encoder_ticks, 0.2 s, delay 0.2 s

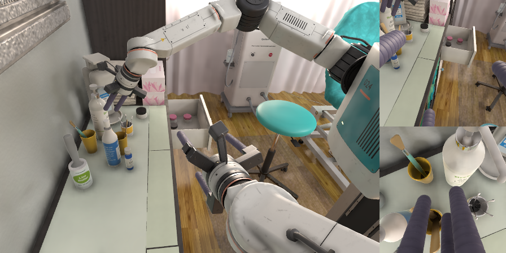R joints 112 25 53 72 74 59 0, 856 -192 376, 54 -7 -84, 46 -81 37, 28. L joints 142 64 28 128 19 -23 103, 530 91 464, 29 -89 -34, -86 -40 32, 116. Torso joints 713. Camera 558 468 814, 1 -80 -60, -100 -6 6
3325,2333,2649,2868,2891,2716,2044,28,3662,2778,2363,3507,2261,1789,3224,116,713

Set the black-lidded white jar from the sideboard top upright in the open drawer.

3368,2428,2568,2991,2814,2692,1985,68,3662,2777,2363,3507,2261,1790,3224,116,713
